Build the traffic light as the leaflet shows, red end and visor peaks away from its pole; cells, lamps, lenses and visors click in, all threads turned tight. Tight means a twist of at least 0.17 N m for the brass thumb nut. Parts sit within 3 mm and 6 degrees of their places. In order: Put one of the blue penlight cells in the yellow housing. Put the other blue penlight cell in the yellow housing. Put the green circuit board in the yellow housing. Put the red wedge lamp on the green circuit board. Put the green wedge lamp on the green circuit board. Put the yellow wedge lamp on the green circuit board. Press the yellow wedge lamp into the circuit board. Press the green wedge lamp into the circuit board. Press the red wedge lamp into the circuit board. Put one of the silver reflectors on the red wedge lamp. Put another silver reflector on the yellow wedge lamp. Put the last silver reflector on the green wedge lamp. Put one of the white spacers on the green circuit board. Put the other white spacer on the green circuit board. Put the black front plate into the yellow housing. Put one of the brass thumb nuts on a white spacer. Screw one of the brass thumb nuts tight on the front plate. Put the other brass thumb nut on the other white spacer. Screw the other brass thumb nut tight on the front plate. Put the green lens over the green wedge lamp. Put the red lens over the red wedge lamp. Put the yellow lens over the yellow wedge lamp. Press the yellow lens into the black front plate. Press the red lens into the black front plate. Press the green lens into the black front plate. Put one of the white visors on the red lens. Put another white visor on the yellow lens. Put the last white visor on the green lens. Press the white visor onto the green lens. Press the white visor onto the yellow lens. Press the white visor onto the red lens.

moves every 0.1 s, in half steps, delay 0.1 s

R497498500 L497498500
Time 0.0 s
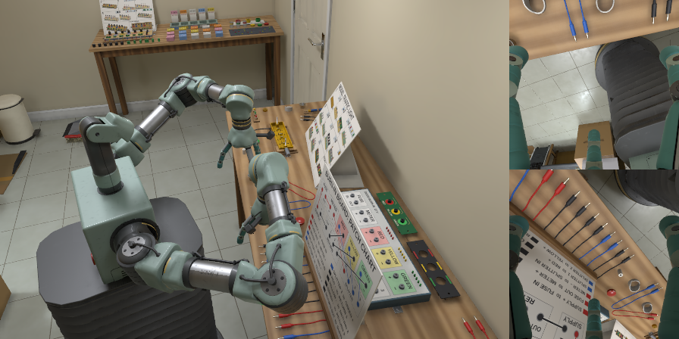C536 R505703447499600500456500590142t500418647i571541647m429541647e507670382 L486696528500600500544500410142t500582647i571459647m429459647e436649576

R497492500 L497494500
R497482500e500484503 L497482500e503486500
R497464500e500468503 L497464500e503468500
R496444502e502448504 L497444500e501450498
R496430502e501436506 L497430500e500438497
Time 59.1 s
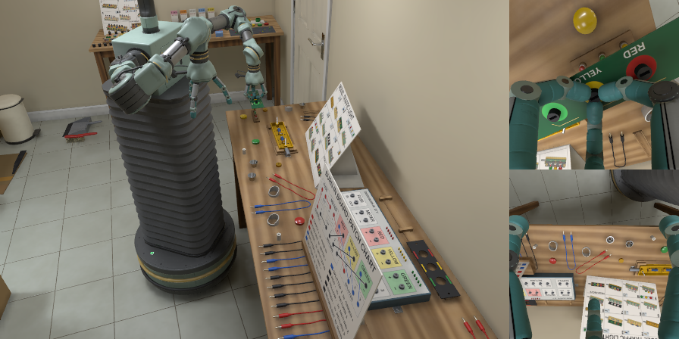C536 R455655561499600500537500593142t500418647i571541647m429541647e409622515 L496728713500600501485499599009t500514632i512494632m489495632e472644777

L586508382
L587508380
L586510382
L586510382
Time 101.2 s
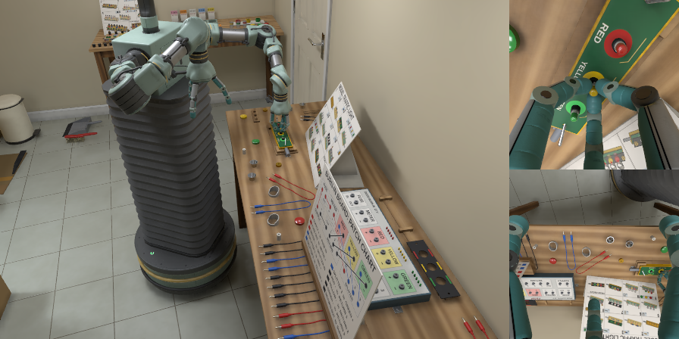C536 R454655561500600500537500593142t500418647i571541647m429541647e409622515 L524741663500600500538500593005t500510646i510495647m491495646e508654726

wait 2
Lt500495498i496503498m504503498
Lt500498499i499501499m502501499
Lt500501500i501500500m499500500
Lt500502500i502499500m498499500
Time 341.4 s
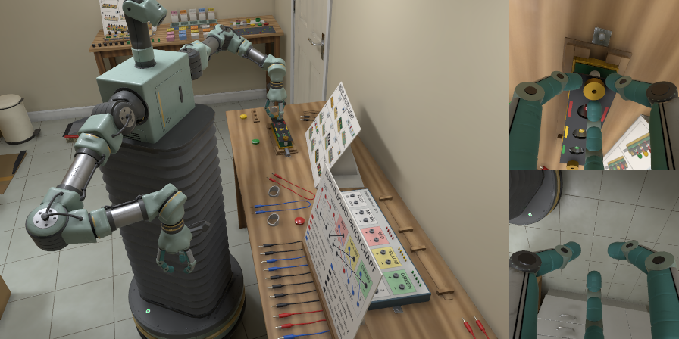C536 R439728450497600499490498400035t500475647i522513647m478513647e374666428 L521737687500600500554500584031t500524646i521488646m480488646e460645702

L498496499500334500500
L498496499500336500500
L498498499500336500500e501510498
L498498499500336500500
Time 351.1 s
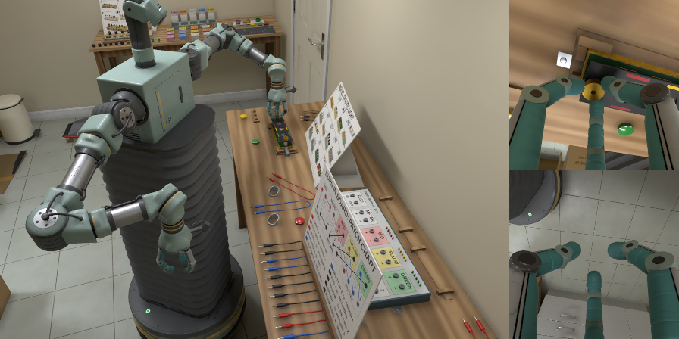C536 R439728450497600499490498400035t500475647i522513647m478513647e374666428 L521737687500600500577500436019t500517646i514488646m484495646e461643701

L499498502501572498500t500490495i490516492m517500493
L500496500501548498500i491517492m517499493
Lm516499493
Lm516498493
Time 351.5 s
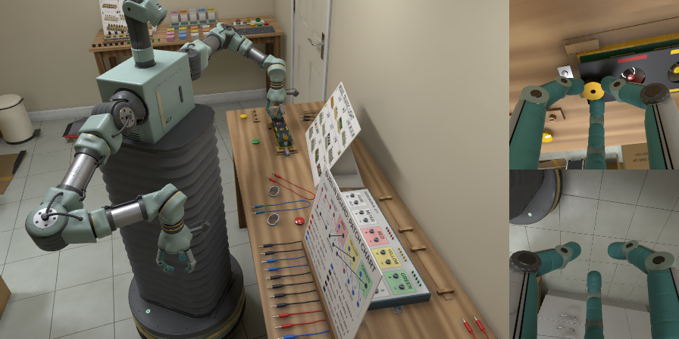C536 R439728450497600499490498400035t500475647i522513647m478513647e374666428 L521737687500600500544500410018t500517646i514488646m484495646e461643701

hold
Li490517492m515498494
hold
Lt500492496i490509494m511499496
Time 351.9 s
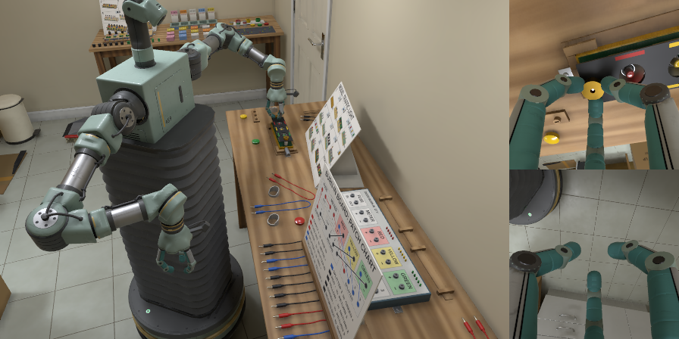C536 R439728450497600499490498400035t500475647i522513647m478513647e374666428 L521737687500600500539500408018t500517646i516489646m486494645e461643701

Lt500497499i497504498m504500499
Lt500501500i500499500m499500500
Lt500502500i502499500m498499500
Lt500503500i503499500m498498500
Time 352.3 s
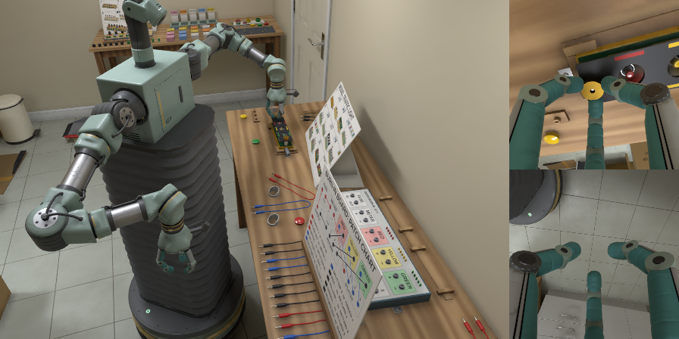C536 R439728450497600499490498400035t500475647i522513647m478513647e374666428 L521737687500600500539500408021t500518646i516487646m484494646e461643701

Lt500504500i504499500m498498499
Lt500506501i504499500m496495500
Li504500500m495494500
Lt500504500m496495501
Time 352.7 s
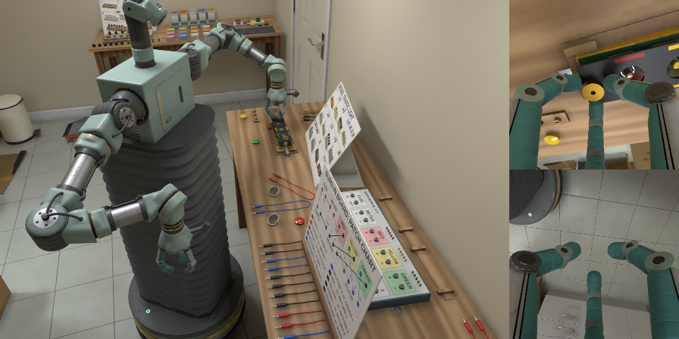C536 R439728450497600499490498400035t500475647i522513647m478513647e374666428 L521737687500600500539500408029t500522646i520486646m480491646e461643701

Lt500502500m498498501
hold
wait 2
L499498502499500502500t500496500i497502500m504502500
L502498504i496503500m505503500
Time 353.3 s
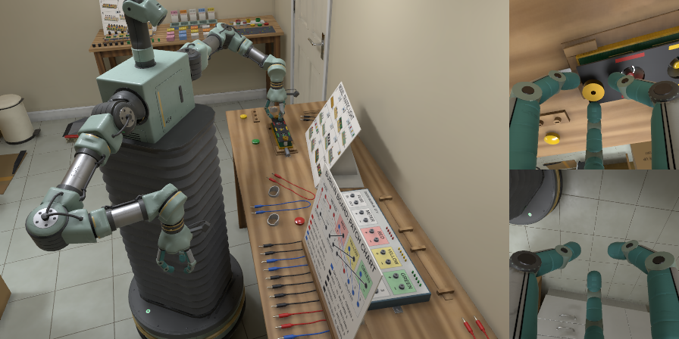C536 R439728450497600499490498400035t500475647i522513647m478513647e374666428 L521737687500600500539500408037t500526646i523486646m477487647e461643701

Lt500495500m505503500
Lt500495500i496503500m505503500
Lt500495500i496503500m505503500
Lt500495500i496502500m501500499
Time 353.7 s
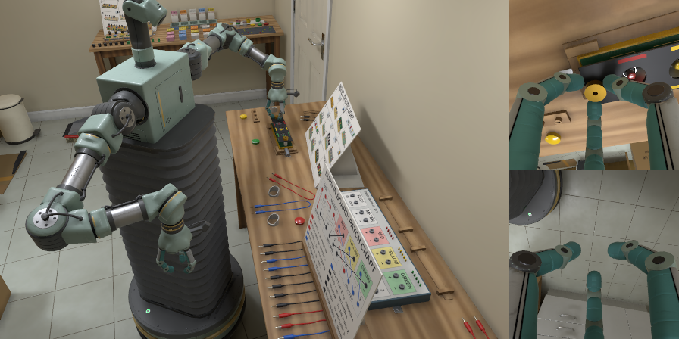C536 R439728450497600499490498400035t500475647i522513647m478513647e374666428 L521737688499600499539500408025t500520647i518490647m482490647e462643701

Lt500501500i496502500m500500499
L500498500500504500500i496502500
L498498499500522500500i495503500
L498496499500544500500t500495499i496502498m505503498
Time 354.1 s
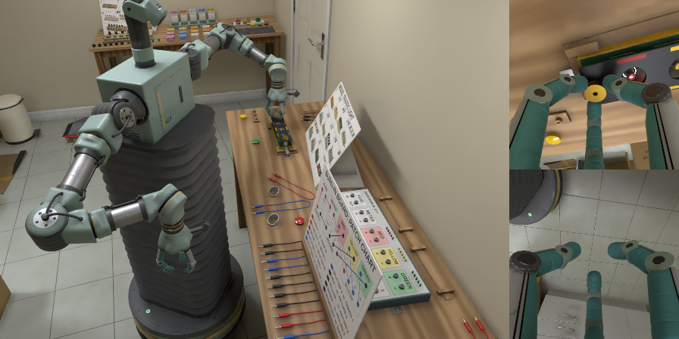C536 R439728450497600499490498400035t500475647i522513647m478513647e374666428 L521737688499600500538500408023t500520647i514492647m481489647e462643701

L498498496500568500500t500489496i490506494m513507494
L498498496500582500500t500485494i485509490m518510491
L498498496500588500500t500489495i488508492m515507493
L498496496500586500500i490510493
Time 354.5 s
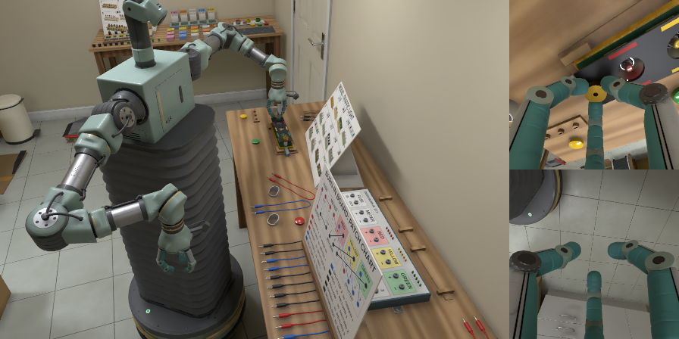C536 R439728450497600499490498400035t500475647i522513647m478513647e374666428 L522737688499600500506500400019t500517646i511490646m481492646e463643701

L497496498500574500500t500489495i490512492m519505492
L497496498501560498500t500487494i489514491m522505490
L497496498501540498500t500486493i487516490m524505489
hold
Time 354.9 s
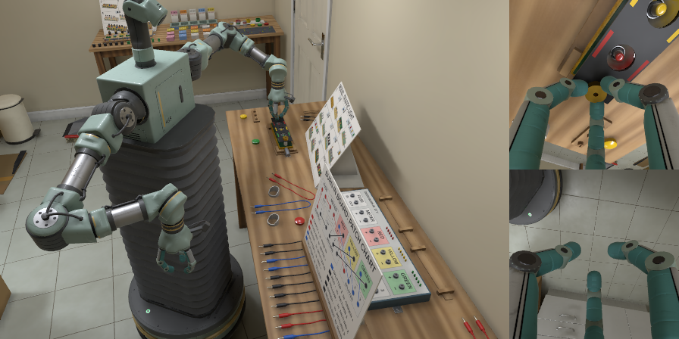C536 R439728450497600499490498400035t500475647i522513647m478513647e374666428 L522737687499600500469500405019t500517646i510490646m480493646e463642701

Lm524504489
Li487517489
hold
hold
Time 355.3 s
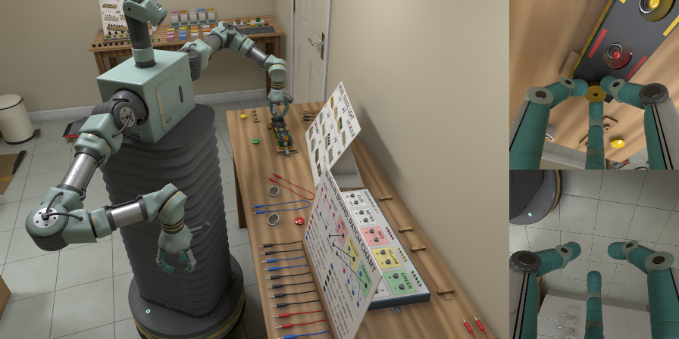C536 R439728450497600499490498400035t500475647i522513647m478513647e374666428 L521737687500600501463500407018t500517646i511490646m481492646e463642701

Li488517489m524504488
hold
Lm524503488
hold
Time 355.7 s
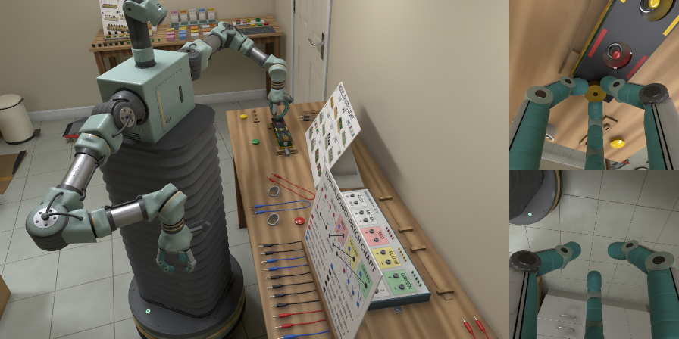C536 R439728450497600499490498400035t500475647i522513647m478513647e374666428 L521737687499600501463500407018t500517646i512491646m482491646e463642701

hold
L497494498t500493497i492508496m511503496
L498494499498502499500t500501500i499500500m500501500
Lt500502500i501499500m499500500
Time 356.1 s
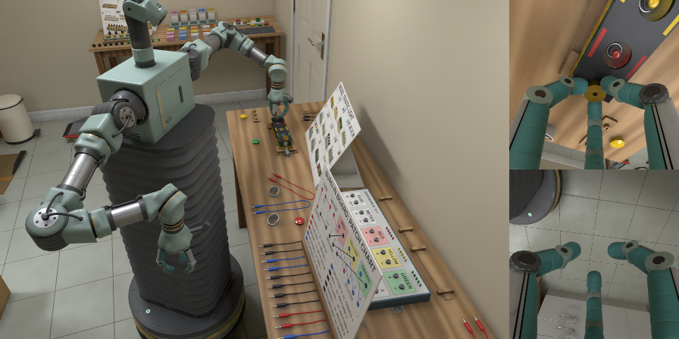C536 R439728450497600499490498400035t500475647i522513647m478513647e374666428 L521737687500600501463500407019t500517646i512490646m482491646e463642701

Lt500503500i502499500m498499500
Lt500503499i503499499m498498499
Lt500506500i509497500m495496500
Lt500506500m496496500
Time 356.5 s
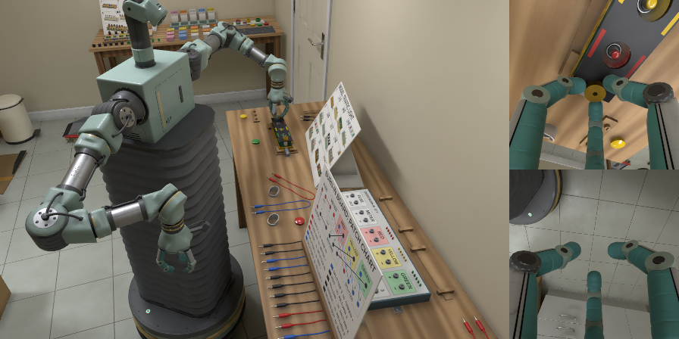C536 R439728450497600499490498400035t500475647i522513647m478513647e374666428 L521737687500600500462500407026t500521646i515488646m478490646e462642701

Li507498500m498497500
Li503500500m501499500
hold
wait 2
Lt500497500i497502500m503502500
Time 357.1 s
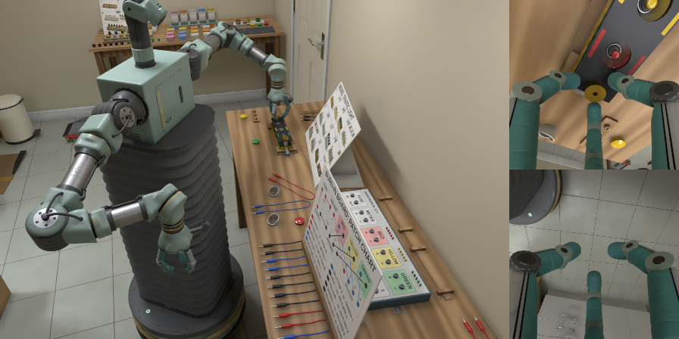C536 R439728450497600499490498400035t500475647i522513647m478513647e374666428 L521737687500600500462500407036t500526646i522487646m477486646e462642701

L497498500t500496500m504502500
Li496502500m504502500
Lt500496500i496502500m504502500
L497498500t500496500i496502500m504503500
Lt500496500i496502500m500501500
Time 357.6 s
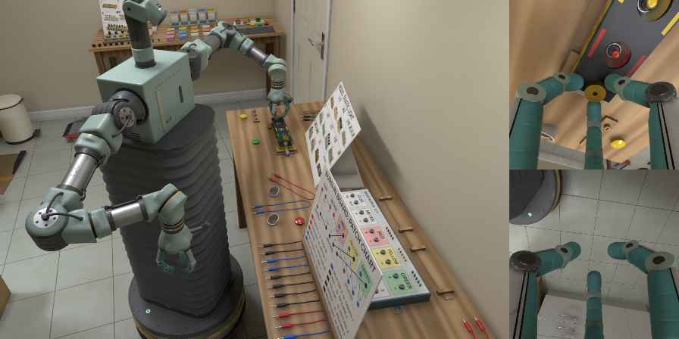C536 R439728450497600499490498400035t500475647i522513647m478513647e374666428 L521737687500600500462500407028t500522646i519489646m480489647e462642701

Lt500496500i496503500
L498498499500502500500t500501500i496503500
L498498499500520500500i496503500e500506497
L497498498500544500500t500495498i494504497m508504497
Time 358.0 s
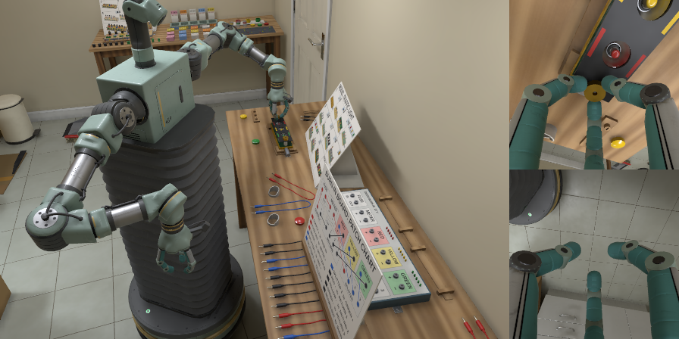C536 R439728450497600499490498400035t500475647i522513647m478513647e374666428 L521737687500600500462500407023t500518647i515491647m480489647e462642701

L497498498500568500500t500489496i489507493m514507494
L495498496500584500500t500490496
L496498499500590500500t500490496i489507493m515507493
L496498499500588500500t500489495i489509493m518507492
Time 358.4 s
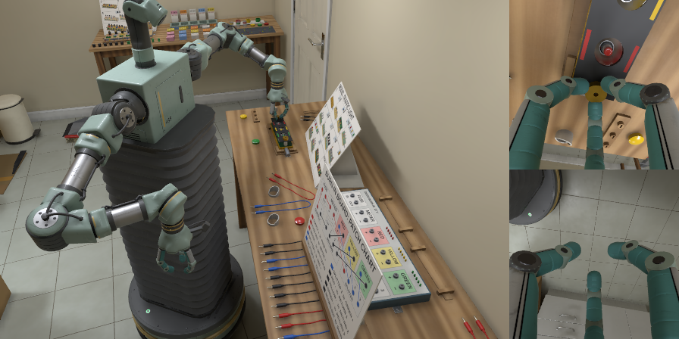C536 R439728450497600499490498400035t500475647i522513647m478513647e374666428 L521737687500600500439500421019t500517646i511491646m481491647e462642701

L496498499500574500500t500487494i489512491m520506490
L498496499500560500500t500486493i488515490m522505489
L498496499500538500500i488516490
L498496499i489518490m523502490
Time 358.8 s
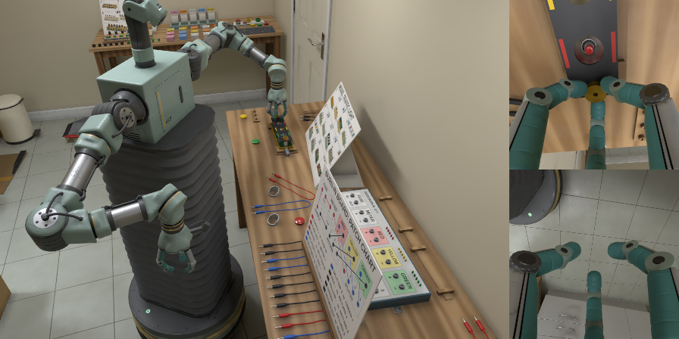C536 R439728450497600499490498400035t500475647i522513647m478513647e374666428 L521737687499600500412499452019t500517646i510488645m480495646e463642701

Li490519490m523501490
hold
Li490520490m524500490
hold
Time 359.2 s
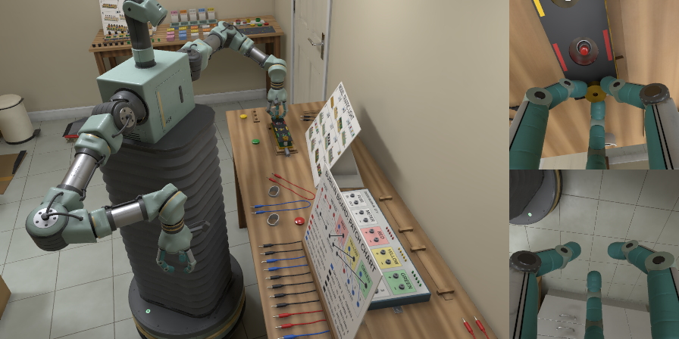C536 R439728450497600499490498400035t500475647i522513647m478513647e374666428 L521737687499600500408499460018t500517646i510489645m480494646e463641701

Lt500490495i490512493m517504493
L497496500501502498500t500496498i497505498m506501498
Lt500501500i500499500m499500500
Lt500502500i502499500m498499500
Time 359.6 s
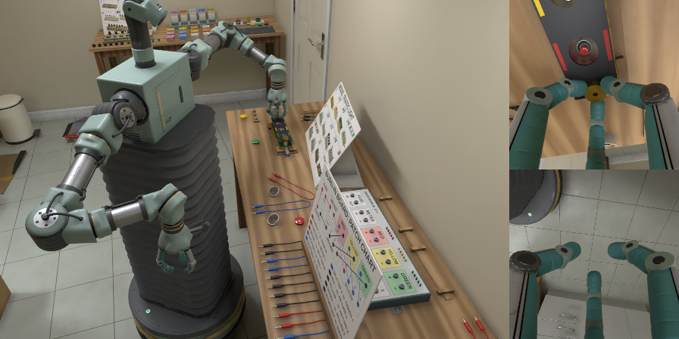C536 R439728450497600499490498400035t500475647i522513647m478513647e374666428 L521737687499600500408499460019t500517646i510489646m480494646e463641701

Lt500503500i503499500m498498500
Lt500504500i504499500m497498500
Lt500506500i509498500m496495500
Li509499500m499496500
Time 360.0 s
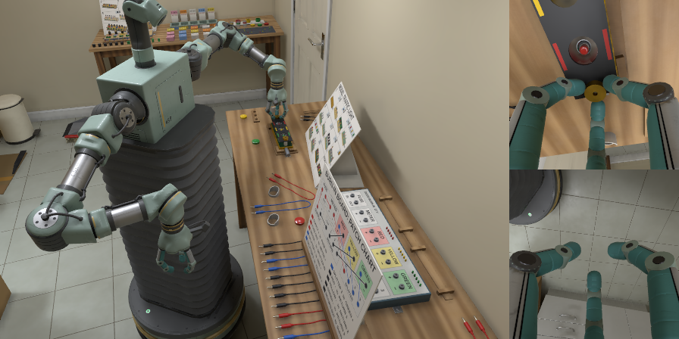C536 R439728450497600499490498400035t500475647i522513647m478513647e374666428 L521737687500600500408500461026t500521646i513487646m477493646e462641701

Lt500503500m501496500
Li504500501
Lt500501501
Lm500499500
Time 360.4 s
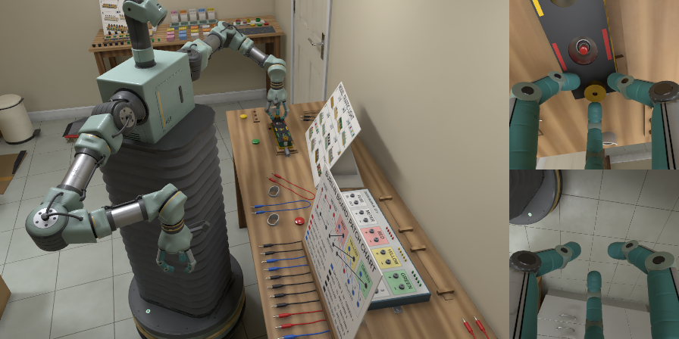C536 R439728450497600499490498400035t500475647i522513647m478513647e374666428 L521737687500600500408500461037t500526647i523486647m477487646e462641701

L498496499i500501500
hold
L498496499498496499500
L498498499498490499500
L498498499498478499500
Re502504501 L497498500500460500500e497508500
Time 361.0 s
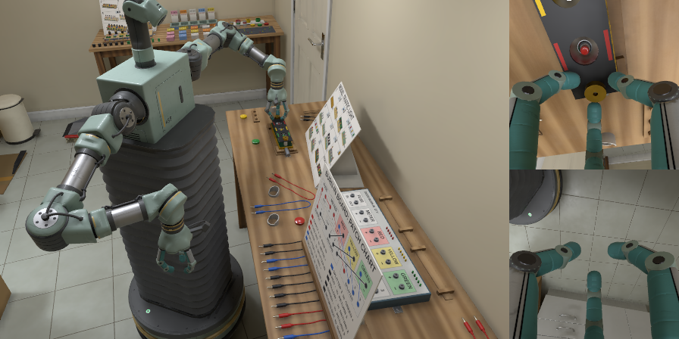C536 R439728450497600499490498400035t500475647i522513647m478513647e374666428 L521737687500600500409500458037t500526647i523487647m477487646e462641701

L497498500500426500500
L497496500500394500500
L498496499500370500500
L498496499500366500500
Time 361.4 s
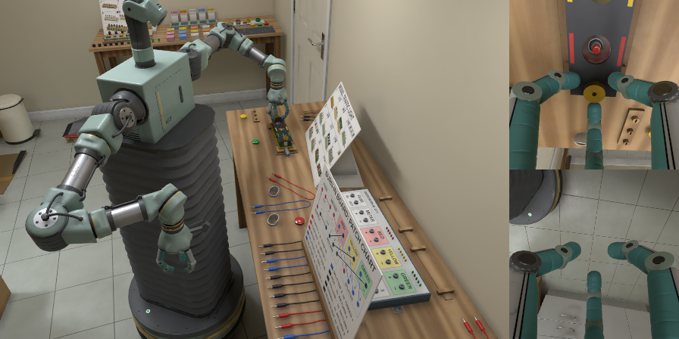C536 R439728450497600499490498400035t500475647i522513647m478513647e374666428 L521737687500600500431500428037t500526647i523487647m477487646e462642701

L498498499500396500500
hold
hold
L497496500500490500500
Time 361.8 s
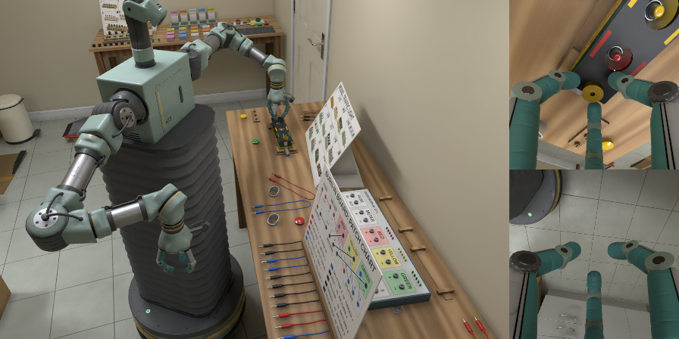C536 R439728450497600499490498400035t500475647i522513647m478513647e374666428 L521737687500600500476500403037t500526647i523487647m477487646e462642701

hold
hold
L499498502t500495499i496502500m503502500
L502498504t500494499m504502500
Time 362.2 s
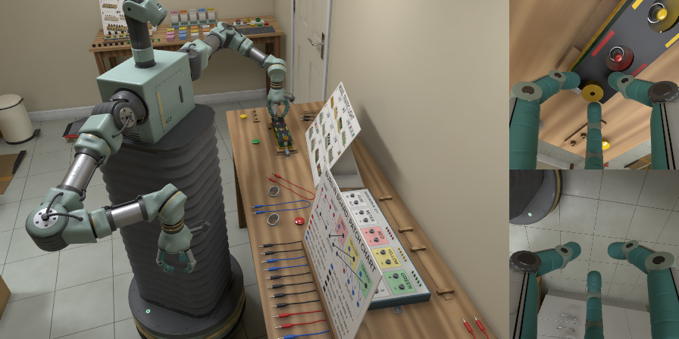C536 R439728450497600499490498400035t500475647i522513647m478513647e374666428 L521737687500600500479500402036t500526647i523487647m477487646e462642701

Lt500494500i496503500
Lt500496500i496503500m504502500
Lt500496500i496503500m504502500
Lt500495500i496502500m504502500
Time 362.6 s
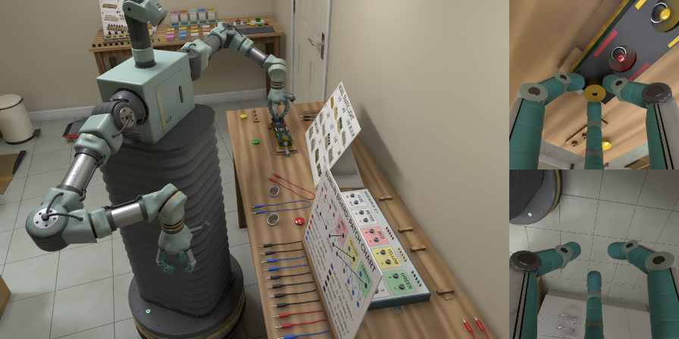C536 R439728450497600499490498400035t500475647i522513647m478513647e374666428 L521737687500600500479500402025t500519647i518490647m481489647e462642701

Lt500501500i495502500m499500500
L498496499501504498500t500501500i495502500m499500500
L498498499501522498500t500497499i499501499m503502499
L498498499500544500500t500491497i493504496m510505496
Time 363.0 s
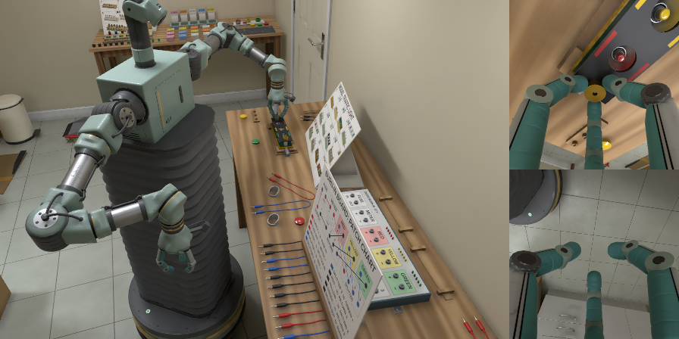C536 R439728450497600499490498400035t500475647i522513647m478513647e374666428 L521737687500600500478500402022t500519647i514492647m480489647e462642701

L497498498500568500500t500489496i490506494m513507494e500504497
L498498499500584500500t500489495i488508493m514508493
L498496499500590500500t500489495i488509493m515507493
L496496499500586500500t500489495i488511492m518506492
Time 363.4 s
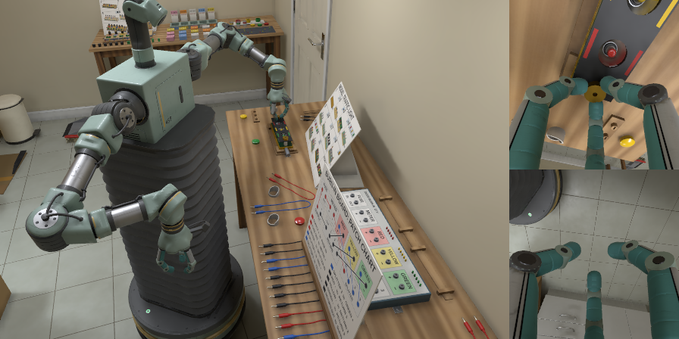C536 R439728450497600499490498400035t500475647i522513647m478513647e374666428 L521737687500600500447500415019t500517646i512490646m481492647e462642701

L496496499500574500500t500487494i488512492m521505491
L496496499500560500500t500486493i487515490m524504489
L497498500501540498500t500485492i487516489m526503488
Lm526502489
